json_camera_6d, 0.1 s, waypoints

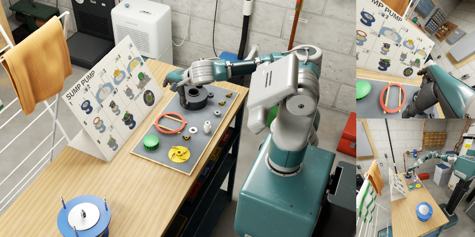R -14 -88 1541, -9 62 78, -62 -65 44, 72, tips 15 -12 123, 15 106 124, 6 44 74, -10 40 66, -21 39 60. Base. Camera 1194, -1 -72 -70
{"arm": {"position": [-0.014, -0.088, 1.541], "rotation": [-0.779, 0.445, -0.441, -0.620, -0.649, 0.441], "gripper": 0.072, "thumb": [0.015, -0.012, 0.123], "index": [0.015, 0.106, 0.124], "middle": [0.006, 0.044, 0.074], "ring": [-0.010, 0.040, 0.066], "little": [-0.021, 0.039, 0.060]}, "base": [0.000, 0.000, 0.000]}

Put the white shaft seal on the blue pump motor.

{"arm": {"position": [0.011, -0.053, 1.569], "rotation": [-0.866, 0.352, -0.356, -0.500, -0.644, 0.579], "gripper": 0.072, "thumb": [0.015, -0.012, 0.123], "index": [0.016, 0.106, 0.124], "middle": [0.006, 0.043, 0.075], "ring": [-0.010, 0.040, 0.066], "little": [-0.021, 0.039, 0.060]}, "base": [0.000, -0.001, 0.000]}
